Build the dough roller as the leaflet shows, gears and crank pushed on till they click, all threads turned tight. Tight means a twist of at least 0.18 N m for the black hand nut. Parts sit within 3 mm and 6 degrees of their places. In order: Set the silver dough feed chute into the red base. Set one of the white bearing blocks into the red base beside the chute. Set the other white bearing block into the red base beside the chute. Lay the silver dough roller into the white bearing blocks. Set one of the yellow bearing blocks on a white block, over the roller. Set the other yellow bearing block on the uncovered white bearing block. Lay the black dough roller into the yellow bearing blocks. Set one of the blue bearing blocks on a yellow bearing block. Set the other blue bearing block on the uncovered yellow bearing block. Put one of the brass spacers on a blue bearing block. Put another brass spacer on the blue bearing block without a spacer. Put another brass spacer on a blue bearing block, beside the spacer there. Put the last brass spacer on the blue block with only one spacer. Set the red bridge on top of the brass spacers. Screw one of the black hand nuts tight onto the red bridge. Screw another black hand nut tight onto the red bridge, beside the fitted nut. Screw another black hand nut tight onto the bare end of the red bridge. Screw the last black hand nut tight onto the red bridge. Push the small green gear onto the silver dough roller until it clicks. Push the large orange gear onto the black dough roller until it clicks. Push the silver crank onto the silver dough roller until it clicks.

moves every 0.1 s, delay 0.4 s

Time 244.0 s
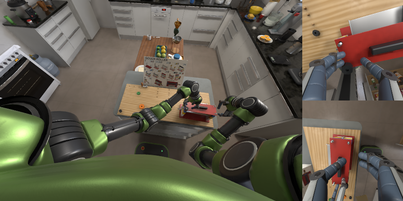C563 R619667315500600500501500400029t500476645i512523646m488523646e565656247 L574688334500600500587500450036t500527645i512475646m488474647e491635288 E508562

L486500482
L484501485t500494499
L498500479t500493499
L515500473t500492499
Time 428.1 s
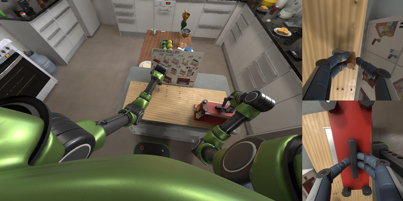C563 R619656316500600500481500402009t500489644i512516646m488516646e568654251 L517682390500600500516500599011t500514644i512485647m488486646e471639298 E508562

L498509499
L499507499
hold
hold
L498501498
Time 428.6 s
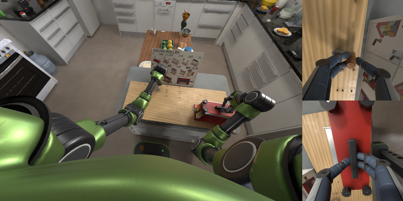C563 R619656316500600500481500402009t500489644i512516646m488516646e568654251 L517684390500600500516500599011t500514644i512485647m488486646e471639298 E508562

hold
hold
Lt500489496i500510497m500509497
L498499499t500499500i500500501m500500501
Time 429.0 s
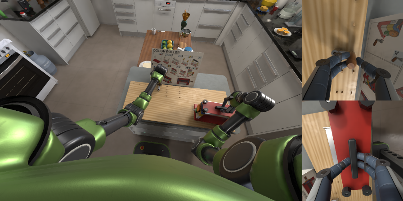C563 R619656316500600500481500402009t500489644i512516646m488516646e568654251 L517685390500600500516500599011t500514645i512485646m488487646e471639298 E508562

Lt500501500i500498500m500498500
Lt500502500i500497500m500497500
L499499499t500503499i500496499m500496499
L499497499t500508500i500492500m500491500
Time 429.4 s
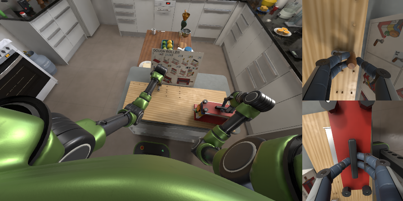C563 R619656316500600500481500402009t500489644i512516646m488516646e568654251 L517686390500600500516500599012t500515645i512485647m488487646e471639298 E508562

L499489499t500508500i500492500m500491500
L498480499i500495500
L498470499500497500500
L498467498500492500500
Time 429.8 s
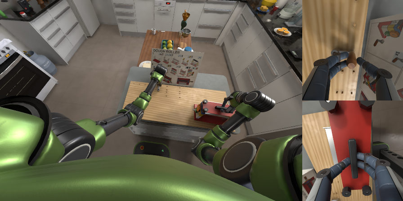C563 R619656316500600500481500402009t500489644i512516646m488516646e568654251 L517686390500600500516500599019t500518645i512481646m488483646e471639298 E508562

L498472493500478500500t500501500
L496482488500463500500
L495489483500453500500
L494491481500449500500
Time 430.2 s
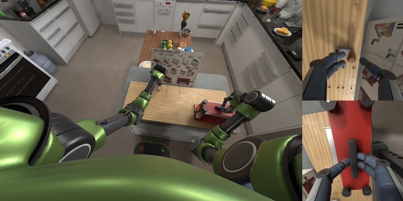C563 R619656316500600500481500402009t500489644i512516646m488516646e568654251 L517679390500600500515500599033t500525645i512475647m488475646e471639298 E508562

L493493480500448500500
L493497480500448500500
L494505482499450501500
L495512485499455501500
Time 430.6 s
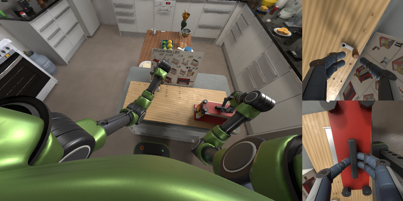C563 R619656316500600500481500402009t500489644i512516646m488516646e568654251 L516673386501600500473500596034t500526645i512475647m488475646e474638298 E508562

L496517491499468501500
L497518495500481500500
L498513497
L499507498
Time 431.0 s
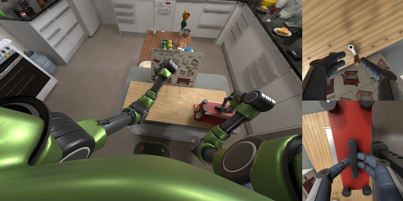C563 R618656316500600500481500402009t500489644i512516646m488515646e568654251 L514673380501600500423501564034t500526645i512475647m488475646e478636299 E508562

hold
hold
hold
L498499499
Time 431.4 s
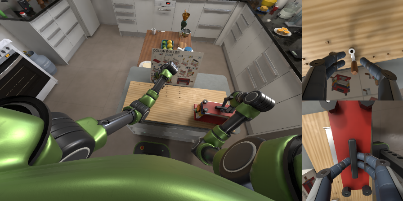C563 R618656316500600500481500402009t500489644i512516646m488516646e568654251 L514678378500600500410500544034t500526645i512475647m488475646e479634300 E508562

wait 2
L498506499500498500500
L498514499500496500500
L498525499
L499530499
L498531498
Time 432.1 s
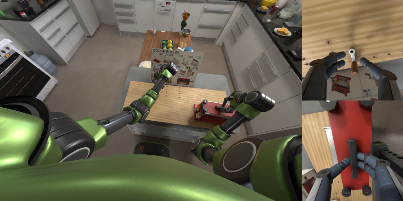C563 R618656316500600500481500402009t500489644i512516646m488516646e568654251 L514679378500600500410500545034t500526645i512475647m488475646e479634300 E508562

L499527498
L498517498
L499508499
hold
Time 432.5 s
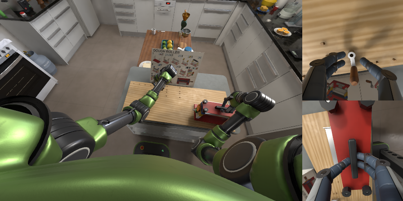C563 R618656316500600500481500402009t500489644i512516646m488516646e568654251 L514687378500600500409500541034t500526645i512475647m488475646e479634300 E508562

hold
hold
L498500499t500496500i500504500m500504500
Li500505500m500505500
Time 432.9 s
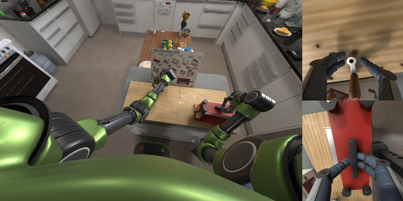C563 R618656316500600500481500402009t500489644i512516646m488516646e568654251 L514693378500600500409500541034t500526645i512475647m488475646e479635300 E508562

Lt500496500i500505500
Lt500496500i500505500m500505500
Lt500496500i500505500m500505500
Lt500496500i500505500m500505500
Lt500496500i500505500m500505500
Lt500496500i500505500m500505500
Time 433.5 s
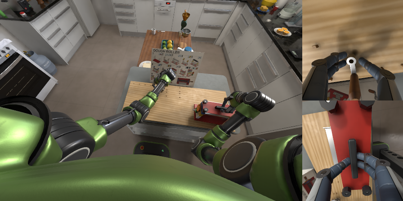C563 R618656316500600500481500402009t500489644i512516646m488516646e568654251 L514693378500600500409500541026t500523645i512479647m488479646e479635300 E508562

Lt500496500i500505500m500505500
L499498499t500501500i500500499m500505500
L500489499499500499500t500495498i500504498m500503498
L503480498498498496500t500486494i500511496m500509496
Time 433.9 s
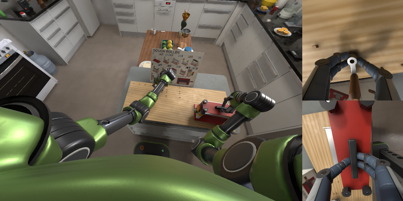C563 R618656316500600500481500402009t500489644i512516646m488516646e568654251 L514693378500600500409500541016t500518645i512484647m488484646e479635300 E508562

L514479495493495488500t500479491i500516494m500513494
L525485490487491480500t500485493i500512495m500512495
L535490484482487474500t500486494i500513495m500513495
L541491478479484471500t500484493i500515494m500515494
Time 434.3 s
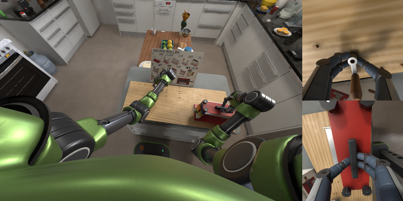C563 R618656316500600500481500402009t500489644i512516646m488516646e568654251 L514693378500600499409500541014t500518646i512486646m488488647e479635300 E508562

L543490471477482471500t500482491i500516493m500516492
L545489466476481472500t500480490i500518492m500518491
L544489461476480473500m500517492
L543490458476479473500
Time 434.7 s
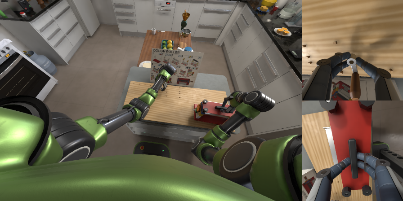C563 R618656316500600500481500402009t500489644i512516646m488516646e568654251 L522687375519597488408522532010t500514644i512487646m488487646e479632304 E508562

L541490455474478474500t500481491
L539491453470478477500
L536493452465479480500
L533495452461481482500
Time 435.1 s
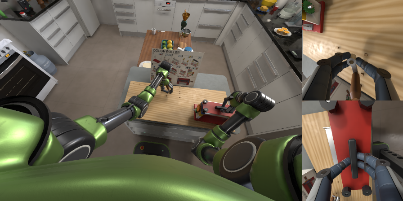C563 R618656316500600500481500402009t500489644i512516646m488516646e568654251 L538684364553580472417556502009t500514644i512487646m488488646e477631305 E508562

L527498453459481483500
L522500455459481484500
L515504458459481485500
L509507462461483486500
